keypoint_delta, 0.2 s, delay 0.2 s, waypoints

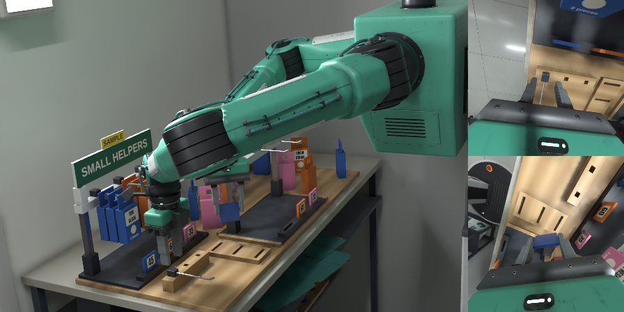R -58 595 1500, 0 100 0, -99 0 -14, 49. L -189 628 1321, -1 100 0, 47 0 88, 38. Base. Camera 724, -2 29 96, 100 8 0

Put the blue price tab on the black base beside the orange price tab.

R523495505496499479505500520 L498500499503499502504501502 B500500500
